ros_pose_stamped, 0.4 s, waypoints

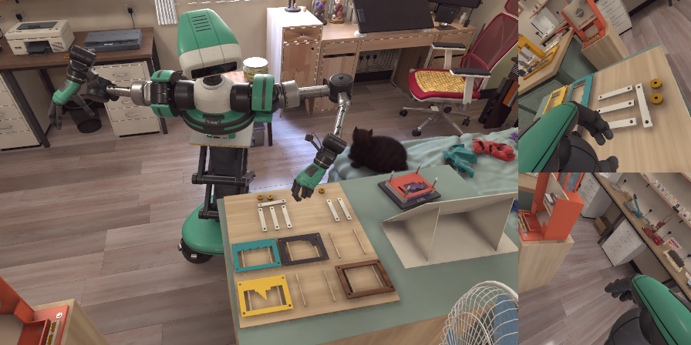R 327 -449 309, 0 0 -100, 76 -65 0, 96, tips 15 -12 123, 21 106 124, 4 106 125, -13 107 122, -28 104 102. L 407 375 88, -1 0 -100, -65 76 0, 22, tips 15 -29 124, 24 -65 125, 7 -66 125, -10 -40 66, -21 -39 59. Base. Camera 1248 294 925, -75 -7 -66, -9 100 0
right_pose: {position: {x: 0.3268, y: -0.4490, z: 0.3089}, orientation: {x: -0.908, y: -0.418, z: 0.000, w: 0.001}}
right_gripper: {position: 0.0960}
right_thumb: {thumb_x: 0.0150, thumb_y: -0.0121, thumb_z: 0.1231}
right_index: {index_x: 0.0211, index_y: 0.1057, index_z: 0.1242}
right_middle: {middle_x: 0.0040, middle_y: 0.1063, middle_z: 0.1253}
right_ring: {ring_x: -0.0125, ring_y: 0.1067, ring_z: 0.1216}
right_little: {little_x: -0.0281, little_y: 0.1044, little_z: 0.1022}
left_pose: {position: {x: 0.4067, y: 0.3750, z: 0.0876}, orientation: {x: 0.348, y: -0.937, z: 0.000, w: 0.003}}
left_gripper: {position: 0.0220}
left_thumb: {thumb_x: 0.0152, thumb_y: -0.0285, thumb_z: 0.1239}
left_index: {index_x: 0.0236, index_y: -0.0654, index_z: 0.1253}
left_middle: {middle_x: 0.0067, middle_y: -0.0656, middle_z: 0.1249}
left_ring: {ring_x: -0.0097, ring_y: -0.0399, ring_z: 0.0661}
left_little: {little_x: -0.0213, little_y: -0.0389, little_z: 0.0595}
base: {forward: 0.0000, left: 0.0000, turn_left: 0.000}

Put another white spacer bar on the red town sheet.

right_pose: {position: {x: 0.3269, y: -0.4491, z: 0.3088}, orientation: {x: -0.908, y: -0.418, z: 0.000, w: 0.001}}
right_thumb: {thumb_x: 0.0149, thumb_y: -0.0120, thumb_z: 0.1231}
left_pose: {position: {x: 0.4609, y: 0.2426, z: 0.0560}, orientation: {x: 0.146, y: -0.989, z: 0.003, w: 0.000}}
left_gripper: {position: 0.0243}
left_thumb: {thumb_x: 0.0152, thumb_y: -0.0269, thumb_z: 0.1242}
left_index: {index_x: 0.0237, index_y: -0.0661, index_z: 0.1252}
left_middle: {middle_x: 0.0068, middle_y: -0.0663, middle_z: 0.1251}
left_ring: {ring_x: -0.0098, ring_y: -0.0399, ring_z: 0.0665}
left_little: {little_x: -0.0209, little_y: -0.0392, little_z: 0.0591}
base: {forward: 0.0001, left: -0.0001, turn_left: 0.000}
